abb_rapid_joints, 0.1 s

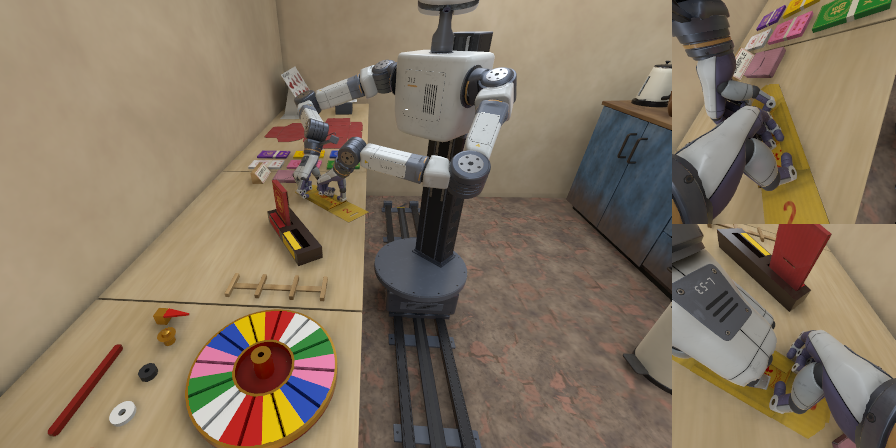R joints 62 50 -79 113 48 -63 67, 519 -134 11, -13 20 -97, 99 10 -11, 24, tips 17 21 107, 16 78 108, 6 43 74, -10 40 66, -21 39 60. L joints 60 20 -74 94 73 -62 -18, 484 -63 4, 0 3 -100, -10 99 3, 11, tips 17 -28 107, 18 -63 106, 7 -43 75, -10 -40 66, -21 -39 59. Torso joints 614. Base. Camera 1094 689 525, -53 -65 -54, -76 65 -4
T_ROB_R: MoveAbsJ [62.1,49.8,-78.6,113.4,48.1,-62.8,66.7], vmax, fine, tool0;
T_ROB_R: g_MoveTo 24.4;
T_ROB_R: Set_thumb [16.7,21.2,106.8];
T_ROB_R: Set_index [15.8,77.7,108.5];
T_ROB_R: Set_middle [6.3,43.5,74.3];
T_ROB_R: Set_ring [-9.7,39.9,65.7];
T_ROB_R: Set_little [-21.5,38.7,59.6];
T_ROB_L: MoveAbsJ [60.1,20.4,-74.1,94.0,72.8,-62.3,-18.1], vmax, fine, tool0;
T_ROB_L: g_MoveTo 10.6;
T_ROB_L: Set_thumb [17.2,-27.8,106.5];
T_ROB_L: Set_index [17.9,-63.2,106.4];
T_ROB_L: Set_middle [6.5,-43.5,74.6];
T_ROB_L: Set_ring [-10.3,-40.2,65.9];
T_ROB_L: Set_little [-21.2,-38.9,59.4];
Set_torso [614.2];
Set_base [0.0,0.0,0.0];

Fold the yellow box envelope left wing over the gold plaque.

T_ROB_R: MoveAbsJ [61.4,49.6,-79.0,113.2,47.9,-62.5,66.7], vmax, fine, tool0;
T_ROB_R: g_MoveTo 8.9;
T_ROB_R: Set_thumb [16.7,21.3,106.8];
T_ROB_R: Set_index [17.8,63.7,104.5];
T_ROB_R: Set_middle [6.3,43.4,74.6];
T_ROB_R: Set_ring [-9.8,39.9,65.6];
T_ROB_R: Set_little [-21.0,38.7,58.8];
T_ROB_L: MoveAbsJ [59.7,20.2,-75.1,92.6,72.0,-62.7,-18.5], vmax, fine, tool0;
T_ROB_L: g_MoveTo 13.3;
T_ROB_L: Set_thumb [17.3,-28.0,106.8];
T_ROB_L: Set_index [15.9,-69.2,113.4];
T_ROB_L: Set_middle [6.5,-43.5,74.8];
T_ROB_L: Set_ring [-10.4,-40.4,65.9];
T_ROB_L: Set_little [-20.9,-38.8,59.5];
Set_torso [613.0];
